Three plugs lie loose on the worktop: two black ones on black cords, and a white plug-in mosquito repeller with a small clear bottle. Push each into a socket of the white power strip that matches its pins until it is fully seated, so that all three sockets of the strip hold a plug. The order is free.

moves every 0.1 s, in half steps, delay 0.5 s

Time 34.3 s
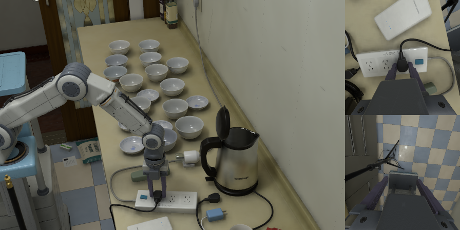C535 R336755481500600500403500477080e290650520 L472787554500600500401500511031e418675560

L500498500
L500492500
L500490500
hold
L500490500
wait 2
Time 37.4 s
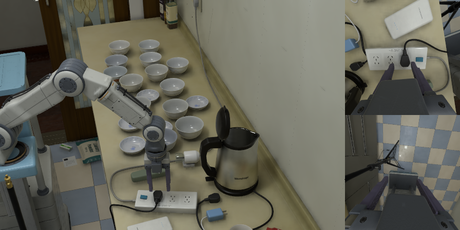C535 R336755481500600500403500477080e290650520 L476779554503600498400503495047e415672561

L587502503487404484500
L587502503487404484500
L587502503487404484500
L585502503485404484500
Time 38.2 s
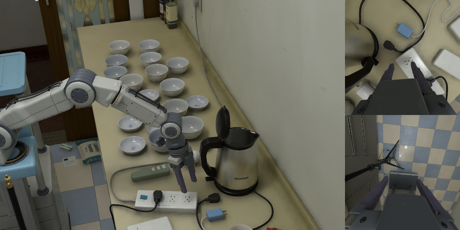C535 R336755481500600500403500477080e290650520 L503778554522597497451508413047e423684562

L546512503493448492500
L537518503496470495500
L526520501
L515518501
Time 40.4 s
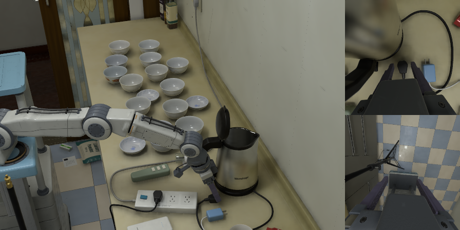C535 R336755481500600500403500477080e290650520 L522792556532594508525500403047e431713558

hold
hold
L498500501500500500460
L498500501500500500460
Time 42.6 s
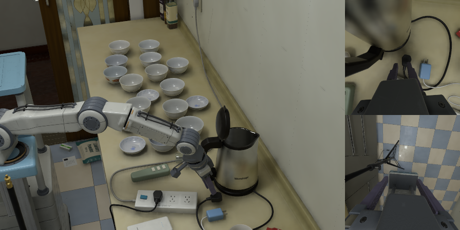C535 R336755481500600500403500477080e290650520 L516783555528594518555500416000e428701554

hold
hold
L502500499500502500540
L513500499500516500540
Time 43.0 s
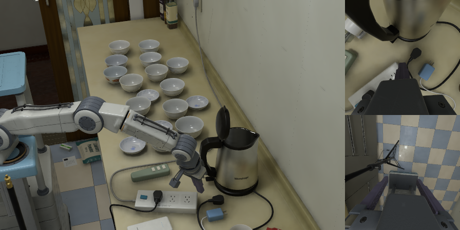C535 R336755481500600500403500477080e290650520 L508783554520594527581500441000e428700551

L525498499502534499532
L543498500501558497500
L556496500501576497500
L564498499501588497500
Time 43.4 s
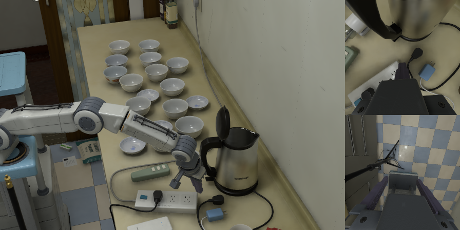C535 R336755481500600500403500477080e290650520 L508783554519594527582500442000e428700551

L563498497501590497500
L555498498501578497500
L543496496501562497500
L532498498501544497500
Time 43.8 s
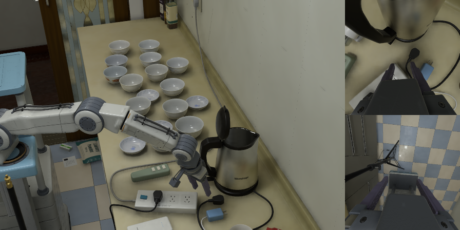C535 R336755481500600500403500477080e290650520 L512783554524594523569500428045e428701553

L520498496501528497500
L511500500501518497500
L506498500
hold
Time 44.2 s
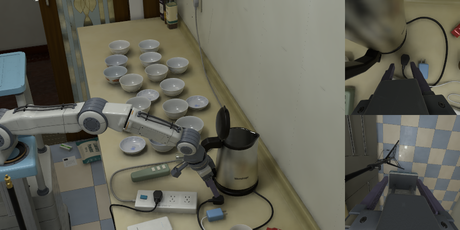C535 R336755481500600500403500477080e290650520 L521783554533594511531500405045e430706557

L502500499500502500500
hold
L500500500
hold
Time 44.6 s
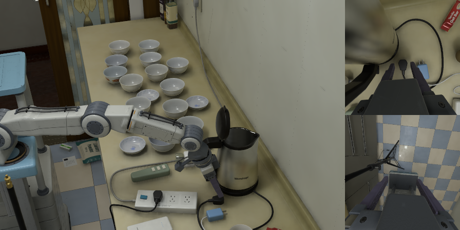C535 R336755481500600500403500477080e290650520 L525783553535593506515500401045e431708558

hold
L502518499500502500500
L504534500
L504550500
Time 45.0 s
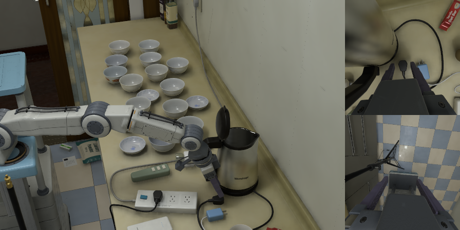C535 R336755481500600500403500477080e290650520 L525783553536593505513500401045e431709558

L504550500500502500500
L502546499
L502538499
L500528500
L500520500
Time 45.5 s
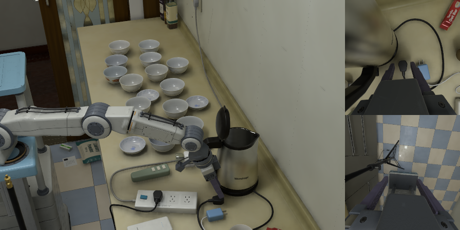C535 R336755481500600500403500477080e290650520 L525786553535593505513500401045e431713558

hold
L500506500
hold
hold
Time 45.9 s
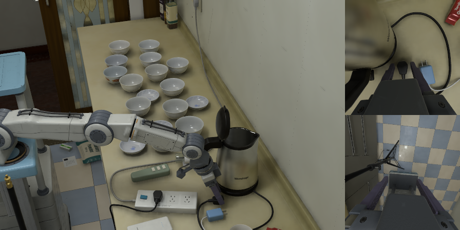C535 R336755481500600500403500477080e290650520 L526793553535593505512500401045e432719558

hold
L500500500500500500460
L500500500500500500460
L500500500500500500460
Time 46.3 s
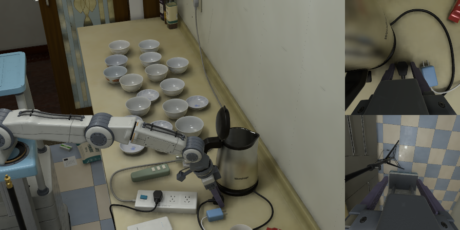C535 R336755481500600500403500477080e290650520 L526795553535593505512500401045e432720558

L500500500500500500490
L500500500500500500490
L498500501500500500490
L498498501
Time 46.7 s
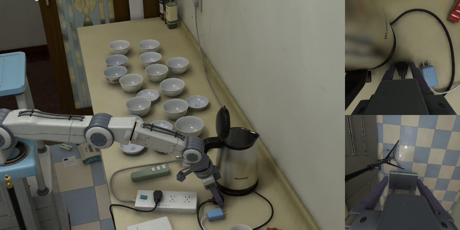C535 R336755481500600500403500477080e290650520 L526795553535593505512500401032e432720558

L498490501
L498476501
L496450500
L489428498500496500500
L474432499500470500500
L461450500500442500500
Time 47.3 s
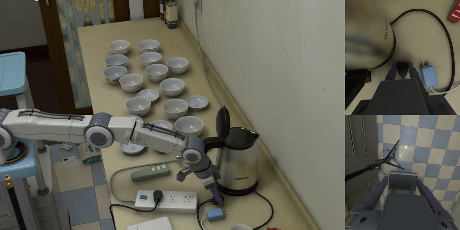C535 R336755481500600500403500477080e290650520 L526794553536593505512500401031e432719558

L447474501500418500500
L438488501500406500500
L431494499500402500500
L428496498500400500500
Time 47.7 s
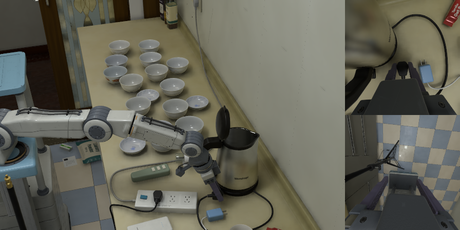C535 R336755481500600500403500477080e290650520 L524786553536593506515500401031e431709558

L426498499500398500500
L426498499500400500500
L433500498500404500500
L440502495500412500500
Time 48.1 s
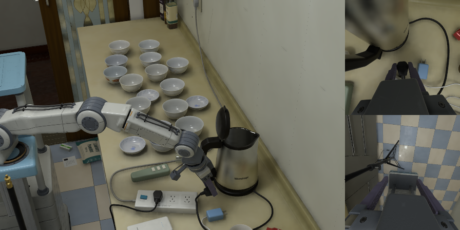C535 R336755481500600500403500477080e290650520 L515783553529593521557500418031e428701553

L451504495500432500500
L463508497500452500500
L476510499
L487514499
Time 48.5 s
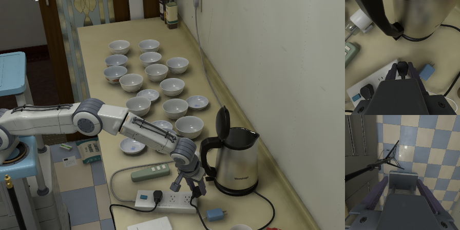C535 R336755481500600500403500477080e290650520 L504783553515593533591500459031e427700549

L493512498500494500500
L497510499
hold
hold
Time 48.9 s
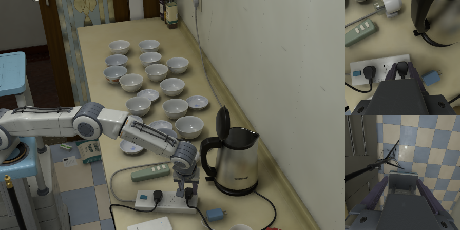C535 R336755481500600500403500477080e290650520 L498784552504593535599500488031e427702547

hold
hold
L501506502500498500500
L501510502
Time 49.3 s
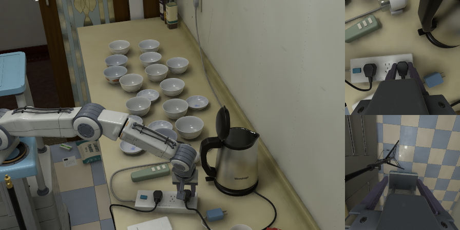C535 R336755481500600500403500477080e290650520 L497785552503593536600500491031e427703547

L501514502500496500500
L501516502
L501518502
L501520502
L500526504
L500530504
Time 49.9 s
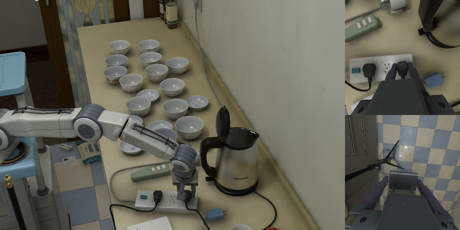C535 R336755481500600500403500477080e290650520 L497786552503593536600500492031e428705547

L500532504
hold
hold
hold
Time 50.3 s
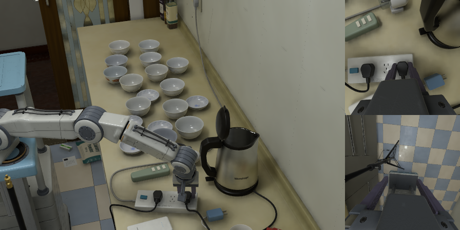C535 R336755481500600500403500477080e290650520 L497787552502593536600500493031e428706547

L501518502
L500506500
L500498500
L500492500
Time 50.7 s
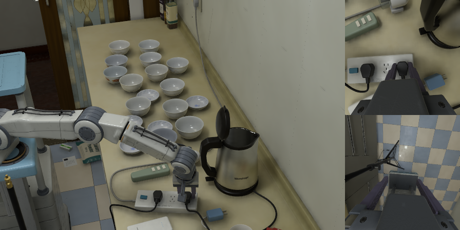C535 R336755481500600500403500477080e290650520 L497788552502593536600500493031e428706547

L500490500
hold
L500490500
hold
hold
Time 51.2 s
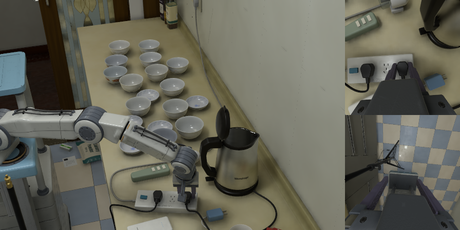C535 R336755481500600500403500477080e290650520 L497788552502593536600500493031e428706547

hold
L498502501
L498508501
L498510501
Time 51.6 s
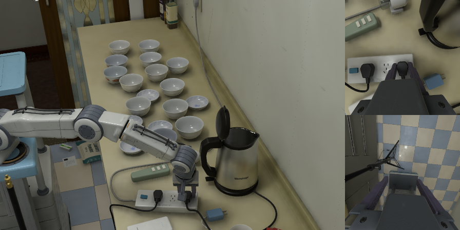C535 R336755480500600500403500477080e290650520 L497787552503593536600500493031e428704547

hold
hold
hold
hold
L500502500500500500537
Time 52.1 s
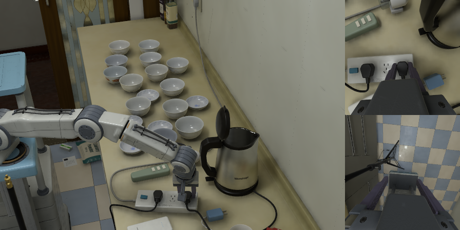C535 R336755481500600500403500477080e290650520 L497788552503593536600500493031e428705547

hold
hold
L500500500
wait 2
L500476500
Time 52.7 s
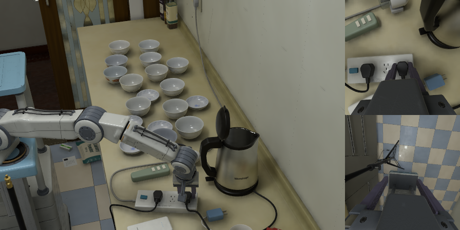C535 R336755481500600500403500477080e290650520 L497788552502593536600500493049e428706547

L497454503500504500500
L492436524497518503500
L483434550494538507500
L472448582489560511500
L463464604485578512500
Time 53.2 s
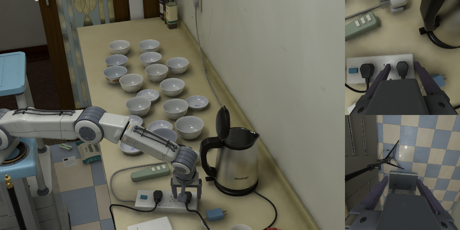C535 R336755481500600500403500477080e290650520 L497788552502593536600500493068e428706547

L466478616484588515500
L472484622484594515500
L490486622484594515500
L505486623484596515500
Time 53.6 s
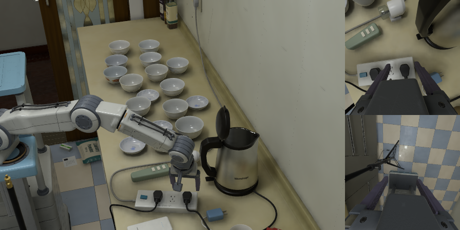C535 R336755481500600500403500477080e290650520 L495778558505594533597502477068e425692552

L523486620484596515500
L536490615486596514500
L538492599486590514500
L534496581487580511500
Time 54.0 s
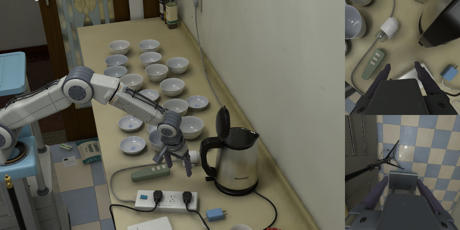C535 R336755480500600500403500477080e290650520 L491775577511597520575505434068e420678566

L527504563492556507500
L521512548495532504500
L513518529
L508518516
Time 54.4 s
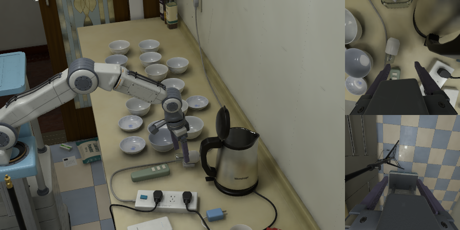C535 R336755481500600500403500477080e290650520 L495773594510599506534503406068e422683579

L502514506
L501510502
hold
hold
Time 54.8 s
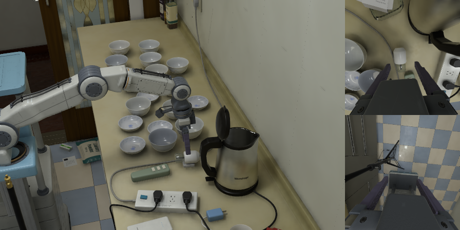C535 R336755481500600500403500477080e290650520 L499774603507600500510500401068e425694586

hold
hold
L502520499
L503538501
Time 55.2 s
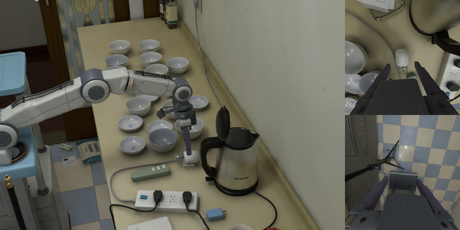C535 R336755481500600500403500477080e290650520 L499776604507600500510500400068e426695587

L503554501
L503556501
L503550501
L503546501
L500534500
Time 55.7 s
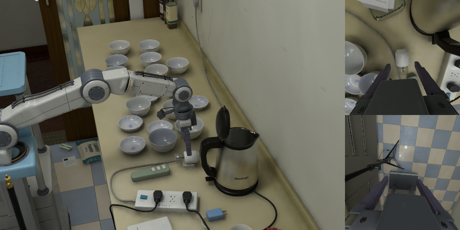C535 R336755481500600500403500477080e290650520 L500778604507600500510500400068e426697587

L500526500
hold
hold
hold
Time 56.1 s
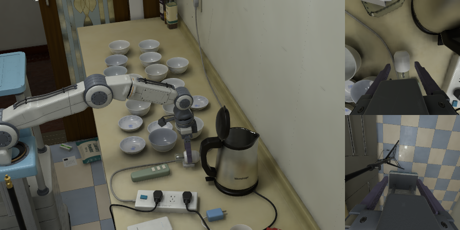C535 R336755481500600500403500477080e290650520 L500787604507600500510500400068e427702587

hold
L500500500500500500460
L500500500500500500460
L500500500500500500460
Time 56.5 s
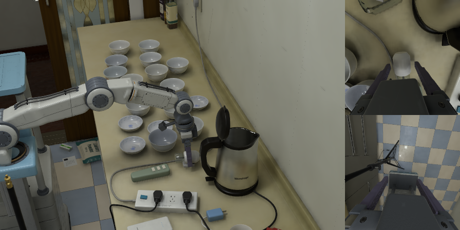C535 R336755481500600500403500477080e290650520 L500790604507600500510500400068e428704587

L500500500500500500490
L500500500500500500490
L500500500500500500490
L500498500
L498490501
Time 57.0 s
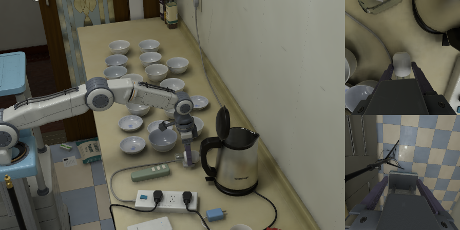C535 R336755481500600500403500477080e290650520 L500790604507600500510500400045e428704587

L498478501
L498452501
L499430496500498500500
L495414481500486500500
L489414459500470500500
L479434429500446500500
L471460404500428500500
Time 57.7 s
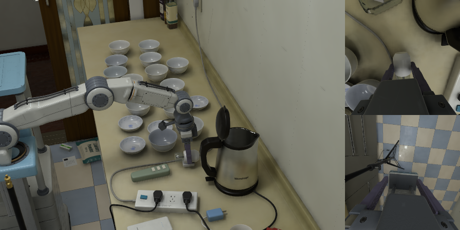C535 R336755481500600500403500477080e290650520 L500788604507600500510500400045e427702587

L464482385500414500500
L462494380500408500500
L460498376500404500500
L462500375498402501500
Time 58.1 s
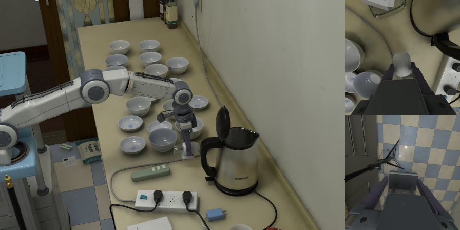C535 R336755481500600500403500477080e290650520 L499775599507600502522500403045e425692584

L461500373498402501500
L462500375498404501500
L465502387500410500500
L469504405500418500500
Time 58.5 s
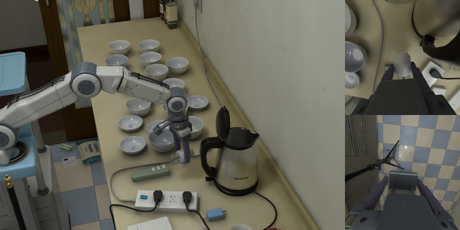C535 R336755481500600500403500477080e290650520 L493773581506600505564500423045e422682573

L477510430500440500500
L484518453
L490520474498484501500
L496520489
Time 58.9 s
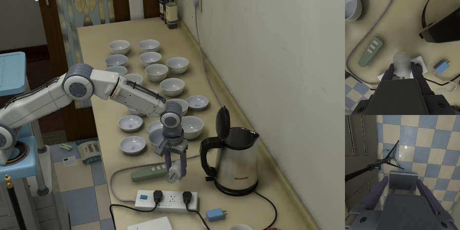C535 R336755481500600500403500477080e290650520 L488773562503600507594500465045e420678563

L500514496
hold
L500504500
hold
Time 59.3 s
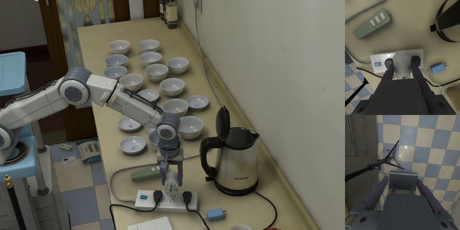C535 R336755481500600500403500477080e290650520 L484775553501600507599500490045e419678558

hold
hold
L501510502
L501520504
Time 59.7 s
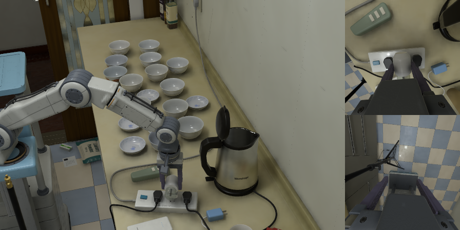C535 R336755481500600500403500477080e290650520 L484777552501600507600500491045e420679557

L501528504
L501530502
L501526502
L500522500
L498522501
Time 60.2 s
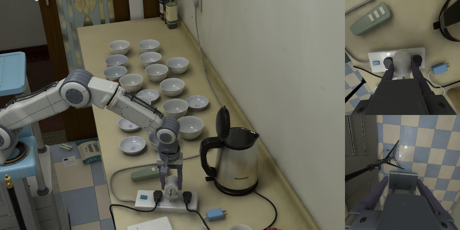C535 R336755481500600500403500477080e290650520 L484778552500600507600500491045e420680557

L498524501
L498530501
L498534501
L498536501500500500500
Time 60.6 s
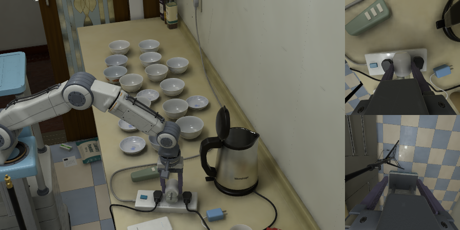C535 R336755481500600500403500477080e290650520 L485783552501600507600500491045e421682557

hold
hold
L499532503
L498520501
